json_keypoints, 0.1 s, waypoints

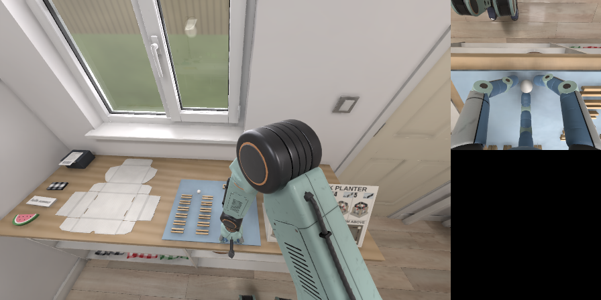R 284 203 24, 1 0 -100, 49 87 1, 31, tips 0 -23 147, 20 12 146, -20 12 147. Base. Camera 54 215 790, 73 5 -69, 6 -100 0
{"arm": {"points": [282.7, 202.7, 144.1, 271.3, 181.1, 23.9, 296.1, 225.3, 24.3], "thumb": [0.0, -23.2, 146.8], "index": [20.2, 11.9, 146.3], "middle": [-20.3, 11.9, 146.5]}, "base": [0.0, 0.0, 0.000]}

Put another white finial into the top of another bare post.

{"arm": {"points": [283.1, 203.3, 143.9, 274.2, 186.3, 23.9, 293.0, 219.9, 23.9], "thumb": [0.0, -15.6, 146.8], "index": [14.4, 8.9, 146.4], "middle": [-14.5, 7.9, 146.6]}, "base": [-0.1, 0.2, 0.000]}
